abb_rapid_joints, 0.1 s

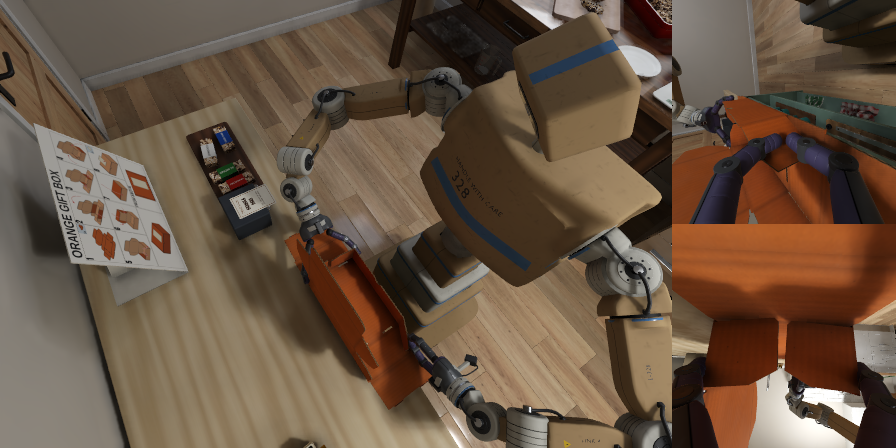R joints 69 38 -74 81 -52 28 -48, 442 -92 910, -2 84 -53, -100 -3 0, 126, tips 0 -85 139, 0 80 142. L joints 69 62 -87 103 -36 30 47, 371 177 900, 3 -85 -53, -2 52 -85, 3, tips 0 10 146, 0 -10 146. Torso joints 478. Base. Camera 649 171 1781, -28 -38 -88, -86 51 6
T_ROB_R: MoveAbsJ [68.7,38.4,-73.8,81.1,-52.1,27.8,-48.3], vmax, fine, tool0;
T_ROB_R: g_MoveTo 126.1;
T_ROB_R: Set_thumb [0.0,-85.0,139.4];
T_ROB_R: Set_index [0.0,79.9,142.2];
T_ROB_L: MoveAbsJ [69.4,62.0,-87.3,103.2,-35.5,29.9,47.4], vmax, fine, tool0;
T_ROB_L: g_MoveTo 3.1;
T_ROB_L: Set_thumb [0.0,10.2,146.1];
T_ROB_L: Set_index [0.0,-9.5,146.5];
Set_torso [478.4];
Set_base [0.0,0.0,0.0];

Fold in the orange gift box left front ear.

T_ROB_R: MoveAbsJ [68.7,38.2,-73.9,80.9,-52.2,28.1,-48.4], vmax, fine, tool0;
T_ROB_R: Set_thumb [0.0,-76.0,143.7];
T_ROB_R: Set_index [0.0,67.0,147.0];
T_ROB_L: MoveAbsJ [70.4,56.2,-86.8,98.3,-36.3,29.1,48.4], vmax, fine, tool0;
T_ROB_L: g_MoveTo 3.5;
T_ROB_L: Set_thumb [0.0,10.4,146.2];
T_ROB_L: Set_index [0.0,-9.7,146.3];
Set_base [0.1,0.0,0.0];
